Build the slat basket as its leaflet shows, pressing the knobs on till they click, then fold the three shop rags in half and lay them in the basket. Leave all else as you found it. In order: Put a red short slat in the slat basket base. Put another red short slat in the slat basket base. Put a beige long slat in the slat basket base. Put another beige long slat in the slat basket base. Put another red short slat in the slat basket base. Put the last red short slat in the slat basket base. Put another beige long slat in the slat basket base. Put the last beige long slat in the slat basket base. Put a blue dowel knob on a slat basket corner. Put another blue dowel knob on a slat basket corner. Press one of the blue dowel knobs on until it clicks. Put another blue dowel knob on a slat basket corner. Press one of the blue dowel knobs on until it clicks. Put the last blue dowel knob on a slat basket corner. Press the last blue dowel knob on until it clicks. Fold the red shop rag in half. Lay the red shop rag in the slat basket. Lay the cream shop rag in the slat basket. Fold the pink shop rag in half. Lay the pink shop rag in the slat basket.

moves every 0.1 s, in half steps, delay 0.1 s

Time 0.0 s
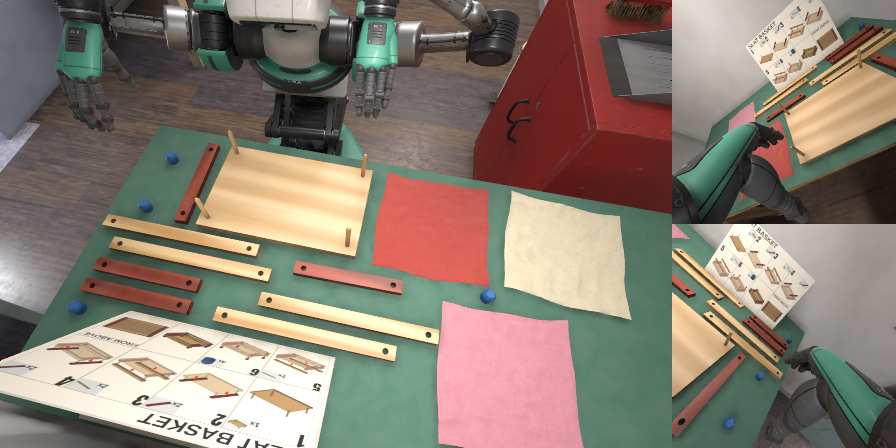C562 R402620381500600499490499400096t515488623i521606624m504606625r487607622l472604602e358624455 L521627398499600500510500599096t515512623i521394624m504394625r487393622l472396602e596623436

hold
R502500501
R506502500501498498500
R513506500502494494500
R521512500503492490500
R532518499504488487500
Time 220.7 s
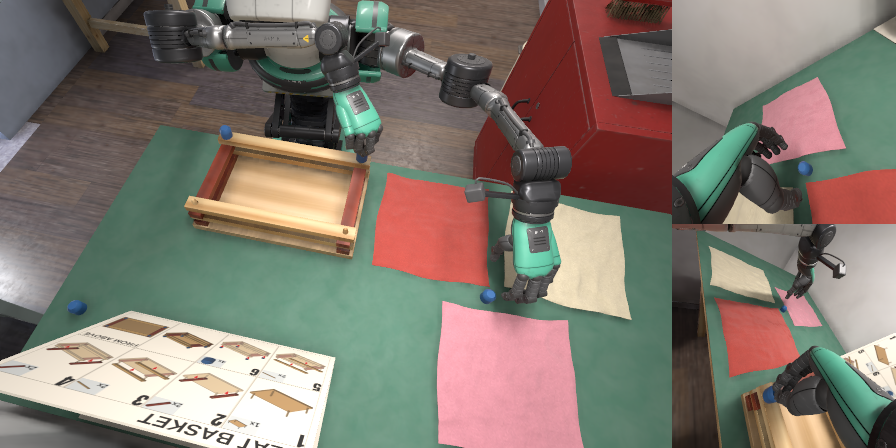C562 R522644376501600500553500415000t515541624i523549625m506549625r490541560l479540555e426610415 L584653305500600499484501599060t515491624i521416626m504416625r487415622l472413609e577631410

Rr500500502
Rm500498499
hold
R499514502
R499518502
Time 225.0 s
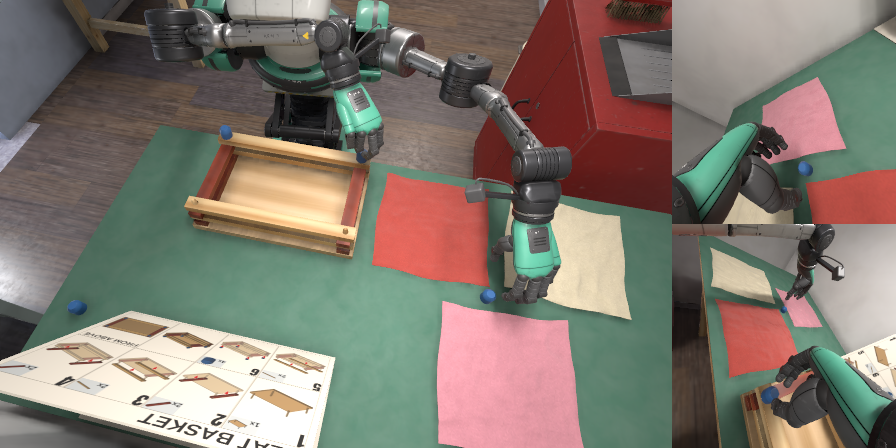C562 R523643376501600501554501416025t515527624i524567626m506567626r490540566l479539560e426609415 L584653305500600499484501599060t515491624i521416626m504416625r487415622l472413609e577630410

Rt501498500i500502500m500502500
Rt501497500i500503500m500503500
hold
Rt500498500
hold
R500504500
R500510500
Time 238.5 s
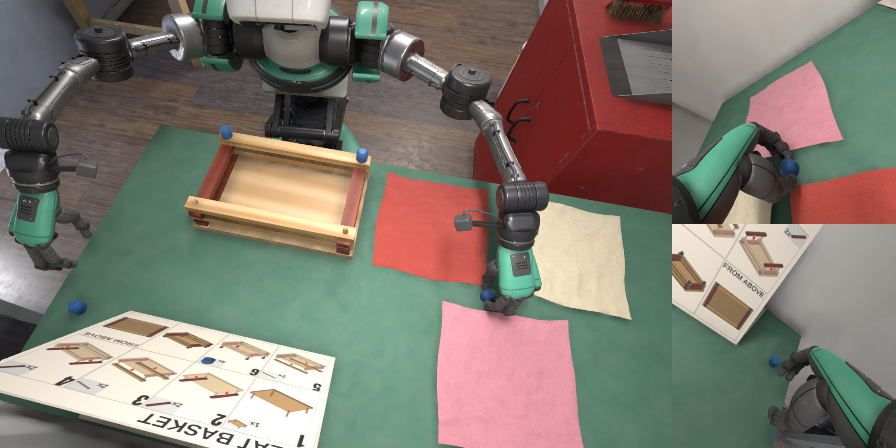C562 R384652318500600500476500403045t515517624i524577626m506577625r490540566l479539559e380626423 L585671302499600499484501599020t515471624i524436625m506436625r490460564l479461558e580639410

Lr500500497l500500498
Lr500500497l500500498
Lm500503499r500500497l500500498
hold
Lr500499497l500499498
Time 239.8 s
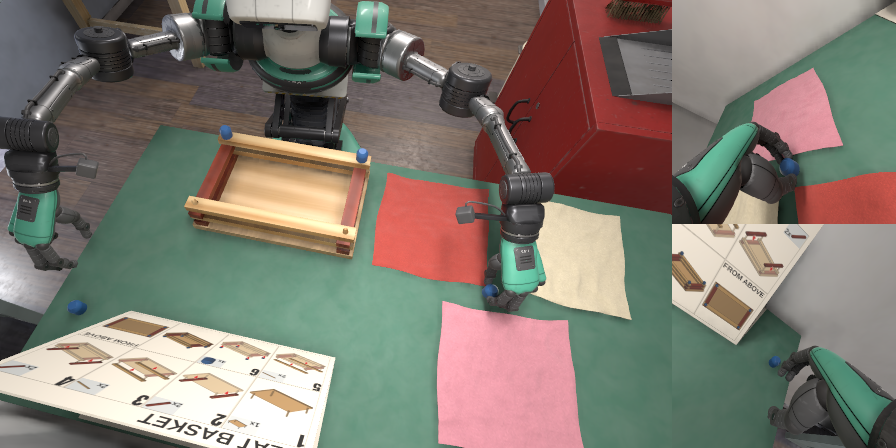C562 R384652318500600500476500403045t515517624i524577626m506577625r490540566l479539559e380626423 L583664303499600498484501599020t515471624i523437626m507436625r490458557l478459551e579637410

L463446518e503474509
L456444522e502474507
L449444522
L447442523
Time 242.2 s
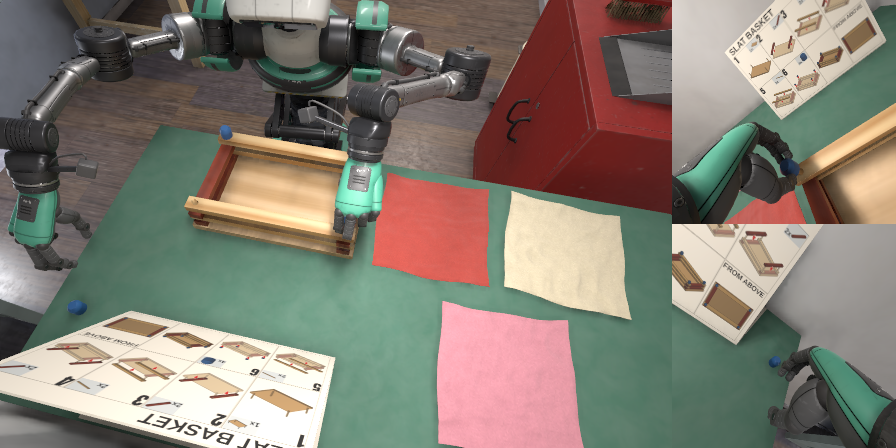C562 R384652318500600500476500403045t515517624i524577626m506577625r490540566l479539559e380626423 L511644329500600499519501598020t515471624i523437626m507436625r490457556l478459551e575626410

L498502501
hold
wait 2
L502502501
L502502499
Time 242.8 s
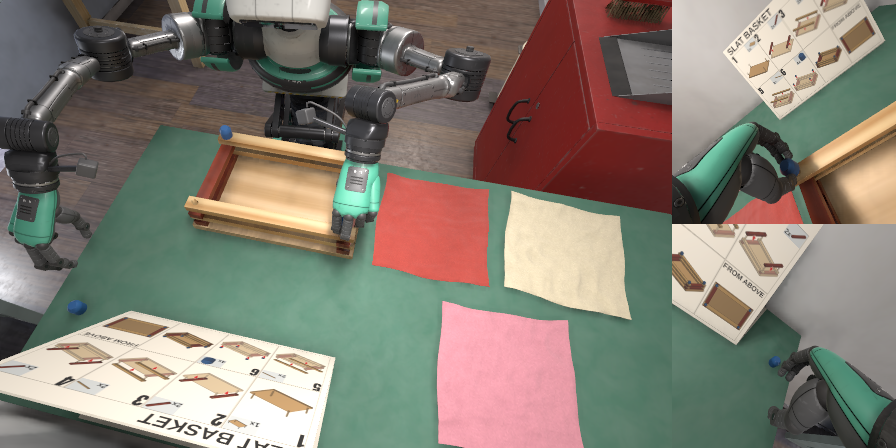C562 R384652318500600500476500403045t515517624i524577626m506577625r490540566l479539559e380626423 L511645329500600499519501598020t515471624i523437626m507436625r490457556l478459551e575626409

L502504499
L502502499
hold
L502500501
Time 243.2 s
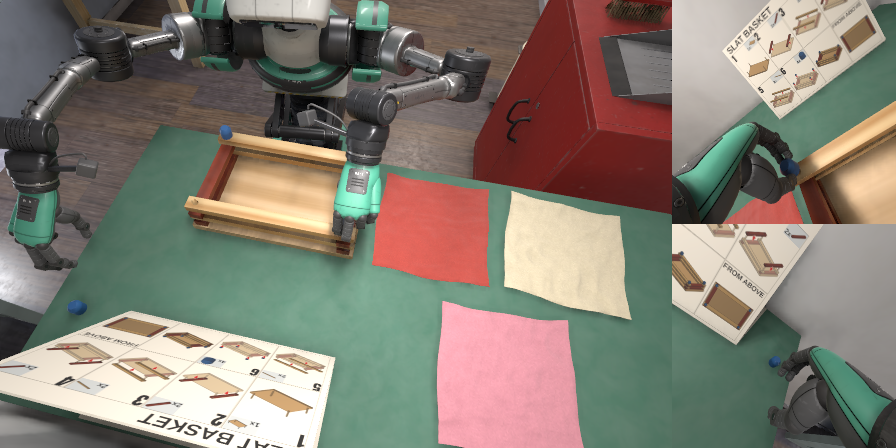C562 R384652318500600500476500403045t515517624i524577626m506577625r490540566l479539559e380626423 L511646329500600499519501598020t515471624i523437626m507436625r490457556l478459551e575627409

hold
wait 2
L500500500
L502502501
L502504501
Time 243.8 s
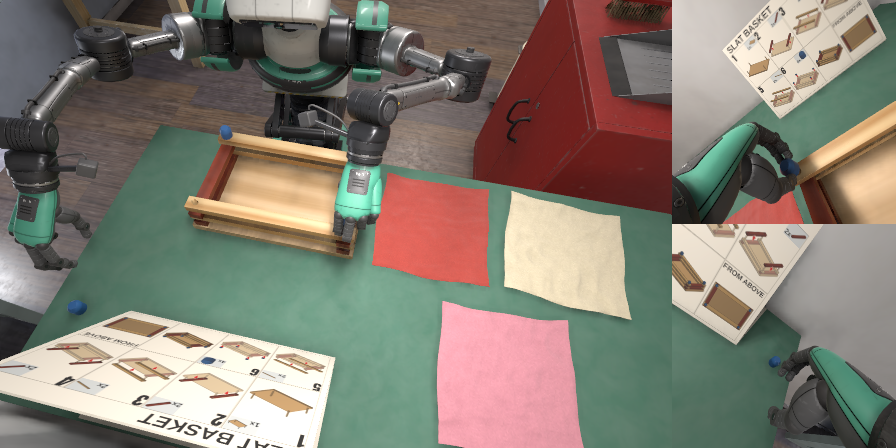C562 R384652318500600500476500403045t515517624i524577626m506577625r490540566l479539559e380626423 L512646329499600499519501598020t515471624i523437626m507436625r490457556l478459551e575627410

L499506502
L499506502
L499506502
L502506501
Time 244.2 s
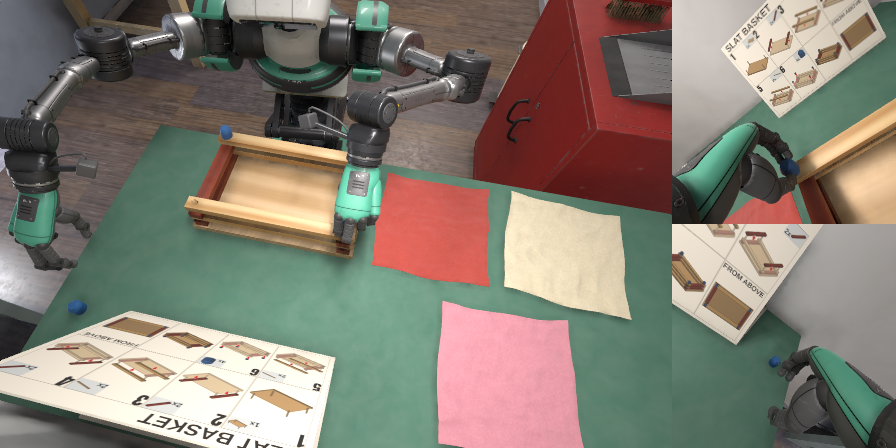C562 R384652318500600500476500403045t515517624i524577626m506577625r490540566l479539559e380626423 L512647329500600499519501598020t515471624i523437626m507436625r490457556l478459551e575627410

L502506501
L502506501
L500504500
L500504500
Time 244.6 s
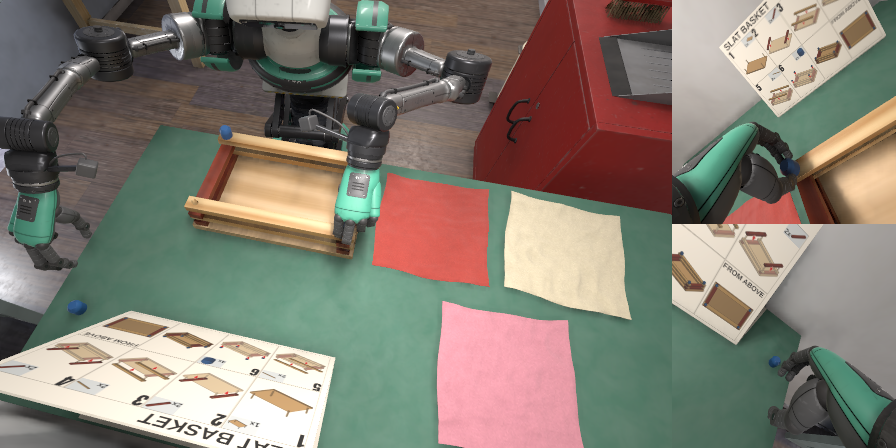C562 R384652318500600500476500403045t515517624i524577626m506577625r490540566l479539559e380626423 L512649329499600499519501598020t515471624i523437626m507436625r490457556l478459551e576628410

hold
hold
hold
hold
L502500501
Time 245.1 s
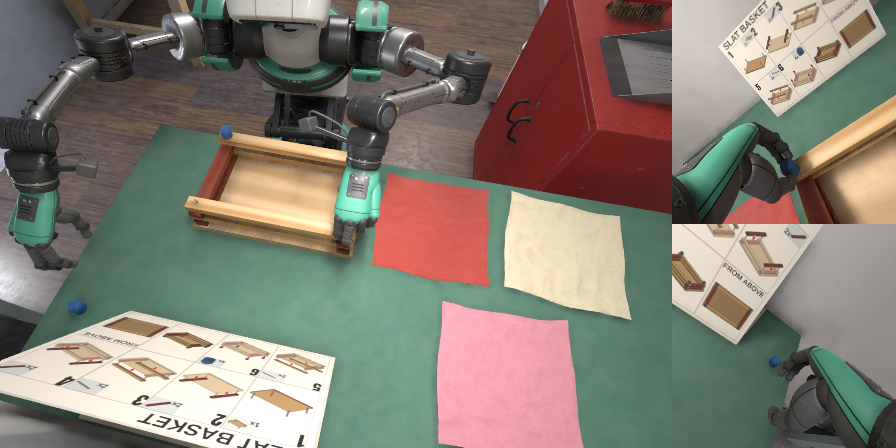C562 R384652318500600500476500403045t515517624i524577626m506577625r490540566l479539559e380626423 L511649329499600499519501598020t515471624i523437626m507436625r490457556l478459551e576628410

L502502501
hold
L500502500
hold
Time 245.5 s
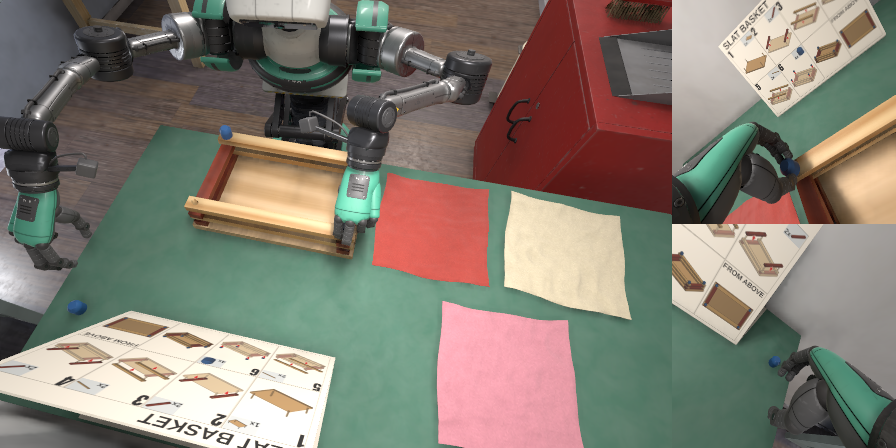C562 R384652318500600500476500403045t515517624i524577626m506577625r490540566l479539559e380626423 L512650329499600499519501598020t516471624i524437626m507436625r490457556l478459551e576628410

Li500506498
Lt501490498
Lt500492498i499505498
Lt500497500i499501500m500501500
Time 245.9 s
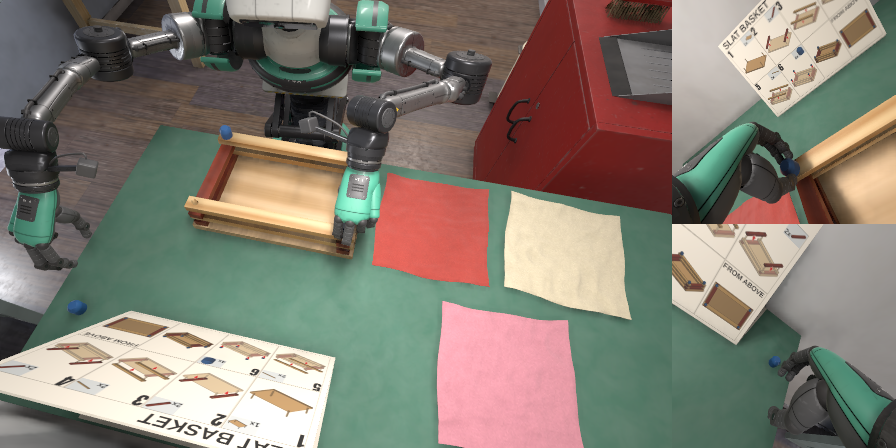C562 R384652318500600500476500403045t515517624i524577626m506577625r490540566l479539559e380626423 L512650329499600499519501598019t516471624i524437625m507437625r490457556l478459551e576628410

Lt500501500i499499500m500499500
Lt500501500i500498500m500498500
Lt500502500i500498500m500497500
Lt500502500i500498500m500497500
Li500498500
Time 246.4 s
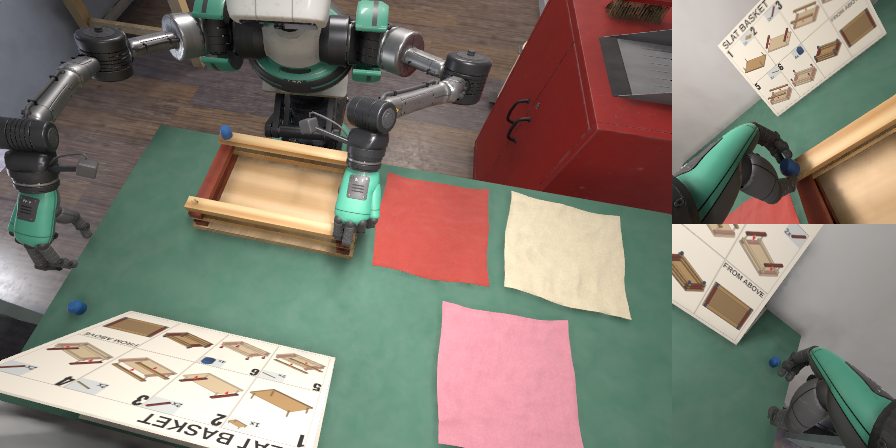C562 R384652318500600500476500403045t515517624i524577626m506577625r490540566l479539559e380626423 L512650329500600499519501598024t515473624i524435625m507435625r490457556l478459551e576628410

Li500497500r500501502l500501501
Lt500501500i500497500m500498500r500500504l501503503
L500496500r500501504l501502505
L499494502
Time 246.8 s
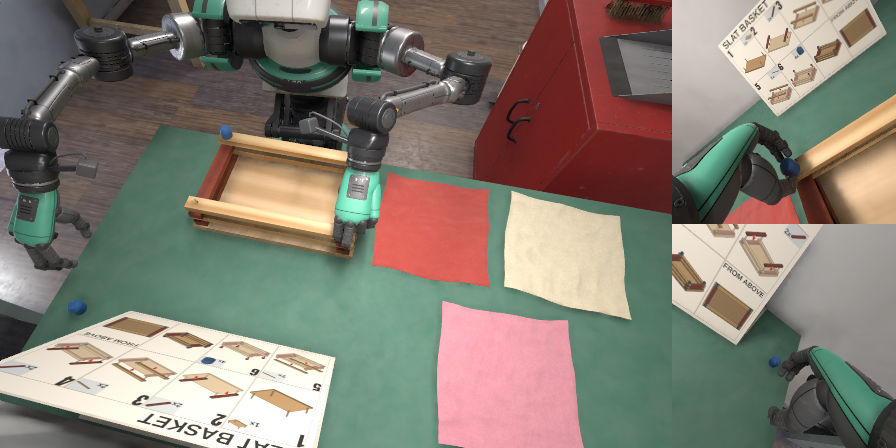C562 R384652318500600500476500403045t515517624i524577626m506577625r490540566l479539559e380626423 L512650329500600499519501598028t515475624i524432625m507432625r490458558l478460552e576628410

L499486502r500503504
L501478502r500502504l500500502e498488501
L501472502e493484502
L499472504r500500502l500500502e497488503
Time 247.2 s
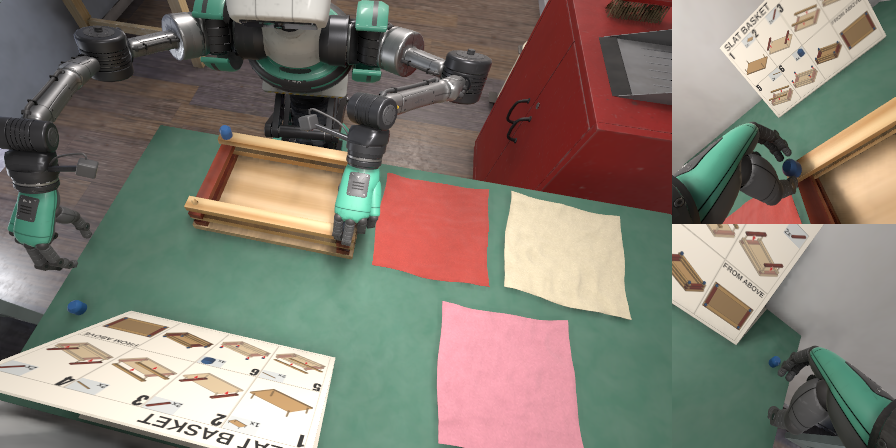C562 R384652318500600500476500403045t515517624i524577626m506577625r490540566l479539559e380626423 L512648329500600499519501598029t515475624i524431625m507431625r490460563l479461557e576627410

L499480504r500500502e498494501
L500482500l500500502e496490501
L499490502
hold
